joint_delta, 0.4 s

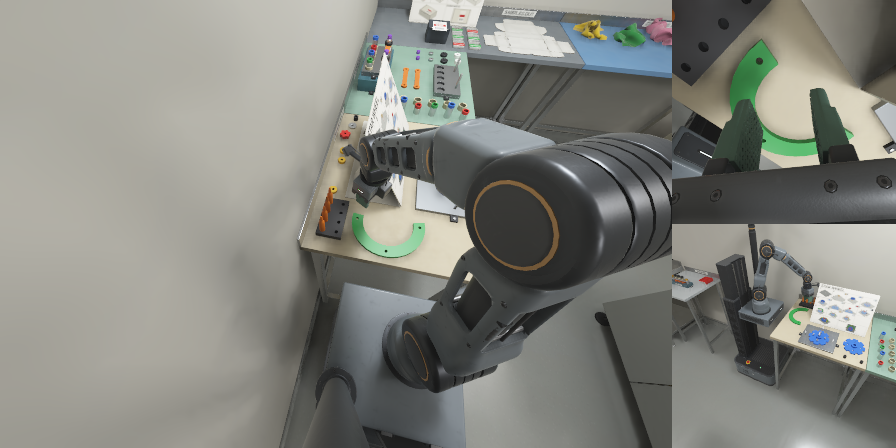R joints -28 8 122 -4 42 -30, 405 172 124, 14 3 -99, 86 -51 11, 42. Torso joints 480. Base. Head 12 60. Camera 5 180 641, 49 10 -87, 21 -98 0

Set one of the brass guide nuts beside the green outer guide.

R427647344389477733500 B500500500
